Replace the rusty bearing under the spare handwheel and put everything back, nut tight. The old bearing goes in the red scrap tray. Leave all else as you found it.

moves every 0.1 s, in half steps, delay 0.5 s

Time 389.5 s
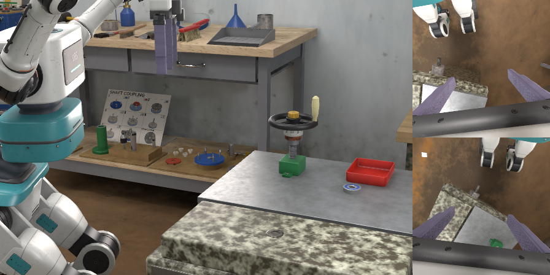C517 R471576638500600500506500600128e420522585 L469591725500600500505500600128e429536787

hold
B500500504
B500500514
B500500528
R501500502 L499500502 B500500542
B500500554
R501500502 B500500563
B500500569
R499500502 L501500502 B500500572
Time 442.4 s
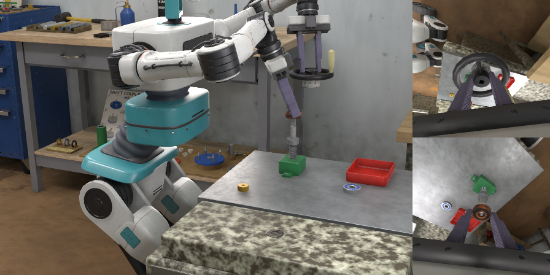C517 R558613674537593501496500600046e504562605 L577600731502593463600500506039e544562820

R587548476
R579564478
R575572479
R575574479
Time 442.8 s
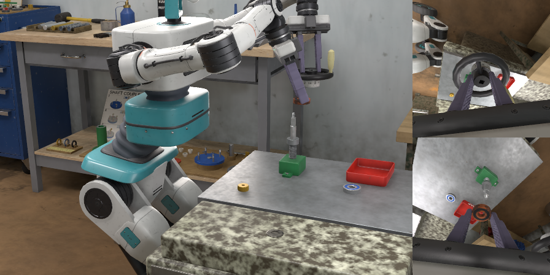C517 R568607671537593501496500600046e506562608 L577601731502593463600500506039e544562820

R575576479
R574574482
R568570484
R560560484
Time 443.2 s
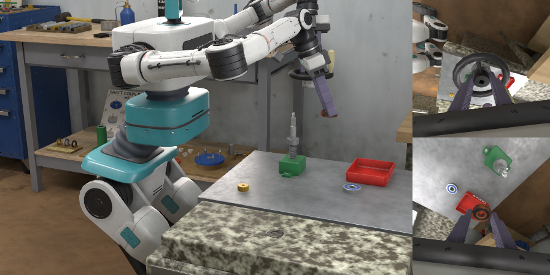C517 R584617667536593501496500600046e510567611 L577601731502593463600500506039e544562820

R544544487
R527526494
R512510498
R502502499
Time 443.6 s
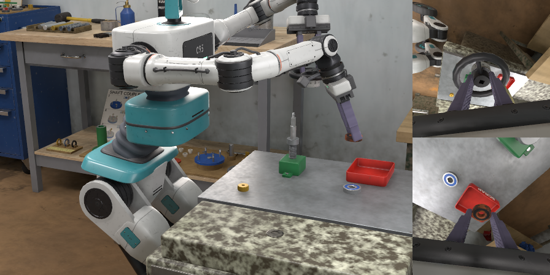C517 R603635662536593501496500600046e516578621 L577601731502593463600500506039e544562820

hold
hold
R500506500
R500516500
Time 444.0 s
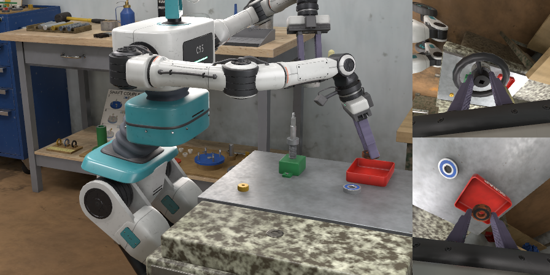C517 R611644659537593501496501600046e518581626 L577601731502593463600500506039e544562820

R499534502
R499546502
R498544501
R500532500
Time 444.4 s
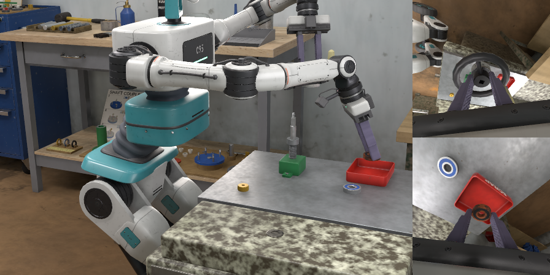C517 R611644659537593501496501600046e518582626 L577601731502593463600500506039e544562820

R500522500
R500514500
R498508499
hold
